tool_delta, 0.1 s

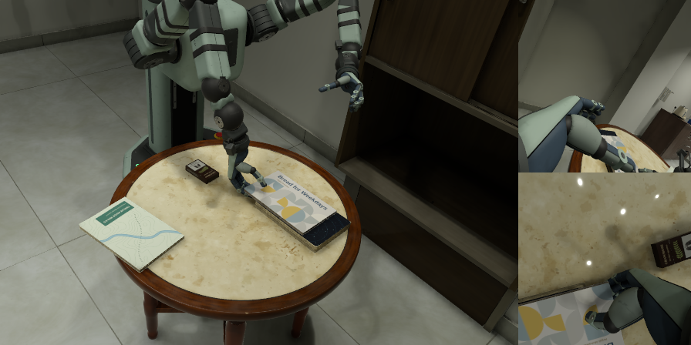R 69 764 926, 78 54 -30, -51 84 19, 34, tips 13 15 104, 18 64 105, 3 58 104, -11 63 102. L 264 583 1114, -69 13 -71, -71 7 70, 81, tips 13 10 103, 18 -89 104, 3 -89 105, -11 -90 102. Camera 1340, 6 61 79, 100 -10 0

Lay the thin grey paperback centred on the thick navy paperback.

R501503500500500500504t500500500i500499501m500513502r500501500 L500500500500500500500
